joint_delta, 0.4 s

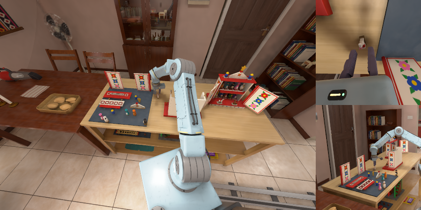R joints 18 55 24 78 -41 61 6, 676 -50 75, 0 0 -100, 18 98 0, 28. Torso joints 526. Base. Head -19 49. Camera 14 159 710, 62 -21 -76, -32 -95 0

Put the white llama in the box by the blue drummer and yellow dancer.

R501513497489499498496500 B500500500
